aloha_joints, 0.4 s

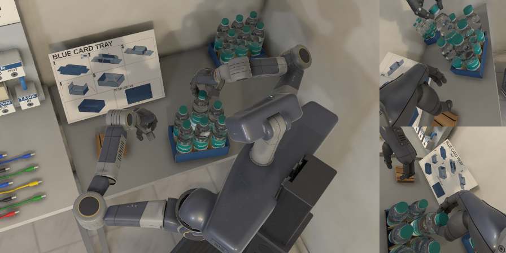R joints 68 92 -54 130 84 -95 54, 376 -204 287, 0 0 -100, 99 11 0, 23, tips 14 24 124, 24 61 125, 6 62 126, -10 43 56, -22 42 51. L joints 31 89 -84 90 106 -63 -30, 461 0 193, 0 0 -100, -8 100 0, 42, tips 15 -18 125, 24 -75 126, 7 -75 126, -10 -40 66, -22 -39 60. Torso joints 538. Base. Camera -149 672 1635, 29 -46 -84, -78 -62 7
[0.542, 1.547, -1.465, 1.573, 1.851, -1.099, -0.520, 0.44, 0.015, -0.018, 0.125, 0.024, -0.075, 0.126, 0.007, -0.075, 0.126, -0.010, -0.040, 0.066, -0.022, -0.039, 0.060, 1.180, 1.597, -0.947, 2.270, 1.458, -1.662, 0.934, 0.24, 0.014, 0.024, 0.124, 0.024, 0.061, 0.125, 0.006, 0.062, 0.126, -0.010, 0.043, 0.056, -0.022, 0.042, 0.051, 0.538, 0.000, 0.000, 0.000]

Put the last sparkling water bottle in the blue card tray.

[0.542, 1.550, -1.462, 1.573, 1.854, -1.102, -0.519, 0.44, 0.015, -0.018, 0.125, 0.024, -0.075, 0.126, 0.007, -0.076, 0.126, -0.010, -0.040, 0.066, -0.021, -0.039, 0.059, 1.213, 1.495, -1.118, 2.346, 1.291, -1.585, 0.945, 0.08, 0.015, 0.043, 0.119, 0.022, 0.052, 0.122, 0.005, 0.053, 0.121, -0.010, 0.043, 0.056, -0.021, 0.041, 0.051, 0.536, 0.000, 0.000, 0.000]
